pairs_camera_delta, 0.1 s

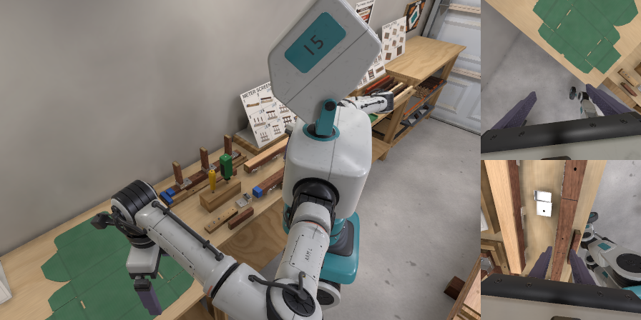R 242 -3 1424, -21 87 45, 69 46 -56, 45. L -180 271 670, 0 77 64, -2 -64 77, 128. Base. Camera 1020, -1 -77 -64

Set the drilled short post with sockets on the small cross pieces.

R: position x=-8 y=+32 z=+16 rotation rx=+0.2 ry=+0.0 rz=+0.2 | L: position x=+0 y=+0 z=+0 | base forward=+0 left=+0 turn_left=+0.0
